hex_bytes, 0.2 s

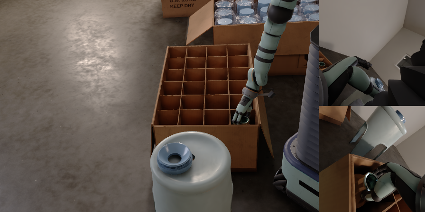R 241 1063 1220, 0 100 0, -78 0 -62, 43, tips 12 11 104, 18 67 105, 3 66 105. L 504 706 792, -81 -6 58, 58 4 82, 81, tips 13 10 103, 18 -89 104, 3 -89 105. Camera 1316, -7 61 79, 99 11 0

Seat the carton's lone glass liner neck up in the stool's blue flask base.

800800800800800800A7F800800800800800800800800800800800800800800800000800800800800800800800800800
